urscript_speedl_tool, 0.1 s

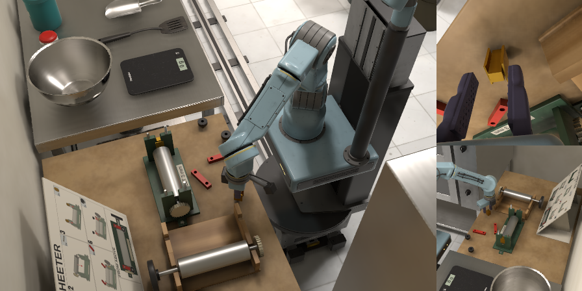R 26 1148 727, 0 100 0, -24 0 -97, 33. Camera 1197, -2 79 61, 100 2 0

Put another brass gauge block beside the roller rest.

speedl(in_tool([-0.007, -0.008, 0.026, 0.00, 0.00, 0.00]), a=5)
rq_move(138)
